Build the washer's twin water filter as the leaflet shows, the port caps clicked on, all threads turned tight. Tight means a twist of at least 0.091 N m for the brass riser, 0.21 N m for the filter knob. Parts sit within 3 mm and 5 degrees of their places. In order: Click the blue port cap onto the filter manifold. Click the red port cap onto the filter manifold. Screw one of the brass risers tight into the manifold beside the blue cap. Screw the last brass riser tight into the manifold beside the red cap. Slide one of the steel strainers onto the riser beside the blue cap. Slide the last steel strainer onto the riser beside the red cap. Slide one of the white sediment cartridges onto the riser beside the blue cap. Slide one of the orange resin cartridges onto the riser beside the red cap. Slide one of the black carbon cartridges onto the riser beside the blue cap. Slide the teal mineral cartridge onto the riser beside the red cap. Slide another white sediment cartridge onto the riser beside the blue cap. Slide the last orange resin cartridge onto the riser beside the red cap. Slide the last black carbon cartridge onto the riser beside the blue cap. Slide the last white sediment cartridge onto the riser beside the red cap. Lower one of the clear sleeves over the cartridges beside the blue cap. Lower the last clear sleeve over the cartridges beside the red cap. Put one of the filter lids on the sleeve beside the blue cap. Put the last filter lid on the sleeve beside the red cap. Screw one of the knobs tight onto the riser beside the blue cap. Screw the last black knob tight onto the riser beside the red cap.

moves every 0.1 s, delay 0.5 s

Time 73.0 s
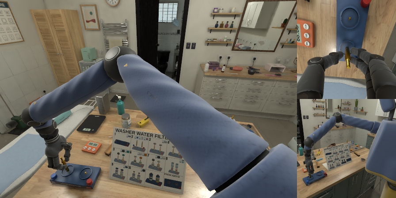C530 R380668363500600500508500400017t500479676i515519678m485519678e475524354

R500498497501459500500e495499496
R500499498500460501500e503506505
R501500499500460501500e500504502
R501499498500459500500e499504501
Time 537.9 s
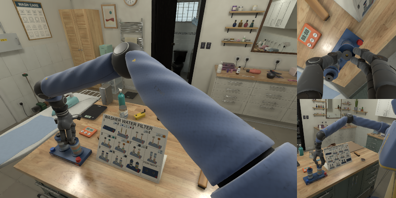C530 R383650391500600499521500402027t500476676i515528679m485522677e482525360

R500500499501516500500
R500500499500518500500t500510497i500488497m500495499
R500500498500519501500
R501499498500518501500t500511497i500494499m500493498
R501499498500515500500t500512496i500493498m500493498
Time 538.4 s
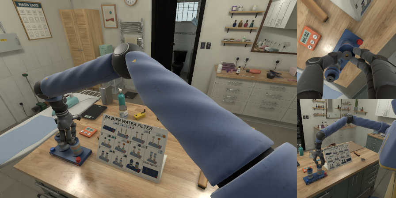C530 R383650391500600500511500401026t500476676i515528679m485522677e482526360

R500499498500510500500i500493498m500492497
Rt500513495m500491497
Rt500514495i500492498m500490497
hold
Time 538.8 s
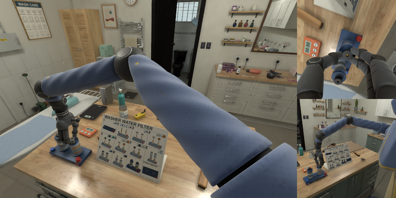C530 R384650391500600500484500401019t500478676i515520677m485520677e484530362

Rt500516494i500491497m500489496
Rt500508497i500496498m500494498
Rt500500499i500500499m500501500
Rt500498500i500502500m500502500
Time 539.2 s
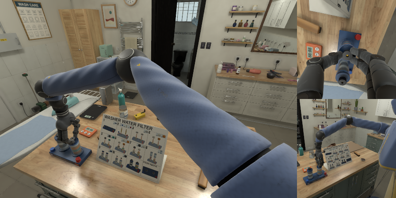C530 R384650391500600500477500403019t500478676i515519677m485521677e485531362

R499499498t500498500i500503500m500503500
Rt500497500i500504500m500504500
Rt500497500i500504500
Rt500497500i500504500
Rm500502500
R501499499500499500500t500498500i500503501m500502500
R501499499500498500500
R500498499501491500500t500499501m500502501
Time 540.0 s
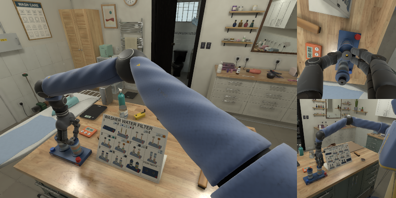C530 R383650391500600500476500403027t500474676i515523677m485524677e484531362

R499498498501481500500e491493494
R499498498500475500500t500504501i500497501m500497501
R499498498500473500500t500505500
R499499499501479500500t500506500i500496500m500495500
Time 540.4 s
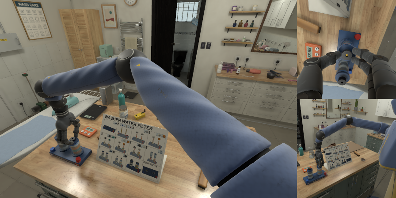C530 R383650391500600500477500403033t500471676i515527677m485527677e485531362

Rt500502500i500495500m500495500
R500499498500498500500t500500499i500495500m500495500
Ri500495500m500495500
Ri500495500m500494500
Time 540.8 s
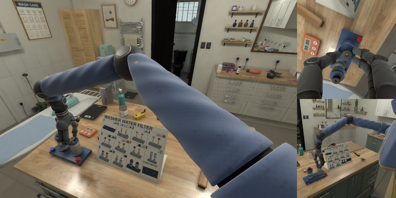C530 R383650391500600500507500400031t500473677i515526678m485526678e483526360

R500500499t500506499i500497499m500497499
Rt500516495i500490496m500491496
Rt500525490i500484493m500484493
R500499499500503500500t500526489i500481492m500481492
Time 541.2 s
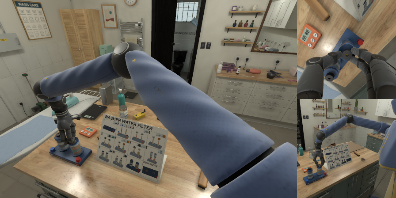C530 R383650391500600500520500402024t500474676i515521678m485520678e482525360

R500499498500507500500i500480492
R500499498500511500500
R500499498500515500500
R500499498500518500500
R500499498500520500500
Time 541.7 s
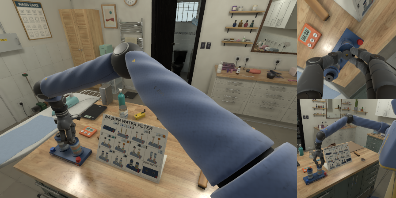C530 R383650391500600500518500402019t500477676i515519678m485518677e482526360

R500499499500518500500
R499499499500515500500i500484493
R499499499500510500500
hold
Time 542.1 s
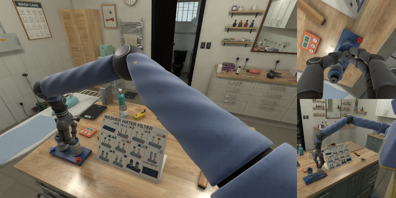C530 R383650391500600500494500400017t500478676i515517677m485517677e483528361

hold
R499499499500502500500t500519493i500488496m500486495
Rt500506498i500496499m500495499
Rt500499500i500501500m500501500
